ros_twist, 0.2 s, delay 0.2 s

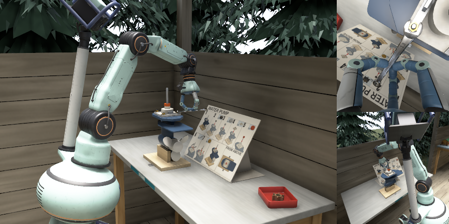R 463 56 982, -4 -27 -96, 9 96 -27, 7, tips 0 -19 134, 6 4 132, -6 4 133. Base. Camera -430 -1376 1313, 46 87 -20, 88 -47 0

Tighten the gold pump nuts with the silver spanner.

twist: {linear: {x: -0.020, y: -0.064, z: 0.002}, angular: {x: 0.36, y: -0.15, z: -0.80}}
gripper: {position: 0.000}
thumb: {thumb_x: 0.000, thumb_y: 0.000, thumb_z: 0.000}
index: {index_x: 0.000, index_y: 0.000, index_z: 0.000}
middle: {middle_x: 0.000, middle_y: 0.000, middle_z: 0.000}
cmd_vel: {linear: {x: 0.000, y: 0.000}, angular: {z: 0.00}}
